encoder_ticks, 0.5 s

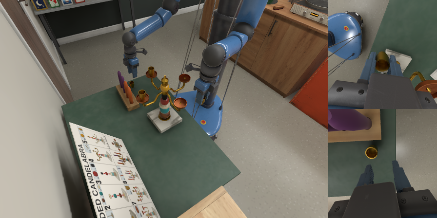R joints 1 8 72 -1 -78 7, 487 -223 823, 5 -1 -100, -12 -99 1, 43. L joints 10 5 100 1 -105 80, 462 276 955, 0 -2 -100, 100 -1 0, 29. Torso joints 826. Base. Camera 950 536 1519, -45 -46 -77, -72 69 0
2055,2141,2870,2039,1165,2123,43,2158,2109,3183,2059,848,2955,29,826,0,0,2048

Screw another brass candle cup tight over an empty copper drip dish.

2036,2243,2688,2049,1214,2099,43,2129,2147,3215,2083,788,3214,19,826,0,0,2048
